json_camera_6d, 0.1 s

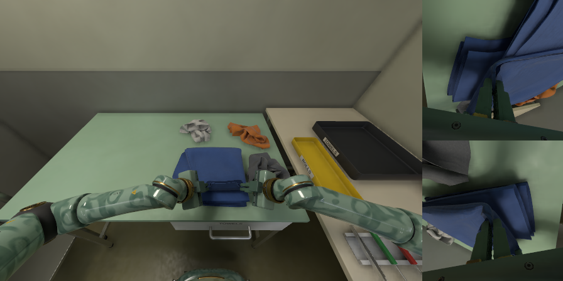R 124 177 530, -45 23 86, -21 91 -35, 5. L -24 178 533, 44 23 87, -21 -91 35, 5. Base. Head 0 45. Camera 1378, 0 -71 -71
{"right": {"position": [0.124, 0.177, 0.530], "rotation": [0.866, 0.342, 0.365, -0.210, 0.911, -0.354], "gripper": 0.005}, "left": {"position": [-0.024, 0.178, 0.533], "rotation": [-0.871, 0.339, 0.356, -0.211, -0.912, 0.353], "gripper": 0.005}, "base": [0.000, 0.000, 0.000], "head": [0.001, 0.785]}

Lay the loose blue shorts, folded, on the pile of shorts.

{"right": {"position": [0.126, 0.192, 0.533], "rotation": [0.870, 0.333, 0.364, -0.208, 0.917, -0.341], "gripper": 0.004}, "left": {"position": [-0.026, 0.193, 0.537], "rotation": [-0.875, 0.327, 0.357, -0.207, -0.919, 0.335], "gripper": 0.005}, "base": [0.000, 0.000, 0.000], "head": [0.000, 0.785]}
